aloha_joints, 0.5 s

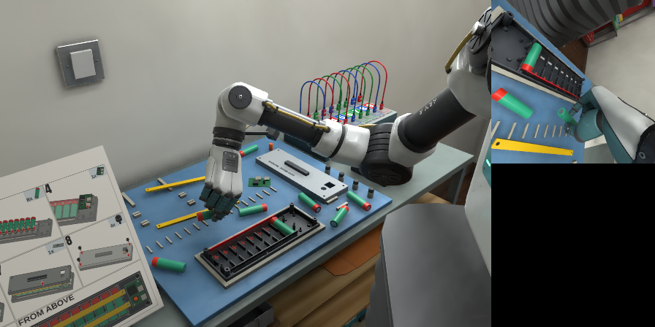R joints 15 33 100 71 -101 -109, 446 -301 65, 43 7 -90, -44 89 -14, 6, tips 15 30 124, 16 59 126, 7 43 68, -10 41 60, -22 40 55. Torso joints 430. Base. Camera 240 363 595, 17 -84 -51, -98 -20 -1
[0.261, 0.575, 1.744, 1.233, -1.760, -1.909, 0.06, 0.015, 0.030, 0.124, 0.016, 0.059, 0.126, 0.007, 0.043, 0.068, -0.010, 0.041, 0.060, -0.022, 0.040, 0.055, 0.430, 0.000, 0.000, 0.000]

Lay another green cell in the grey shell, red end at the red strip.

[-0.156, 0.713, 2.268, 0.879, -1.428, -1.084, 0.00, 0.016, 0.038, 0.122, 0.016, 0.052, 0.124, 0.007, 0.044, 0.066, -0.010, 0.042, 0.059, -0.022, 0.040, 0.054, 0.430, 0.000, 0.000, 0.000]
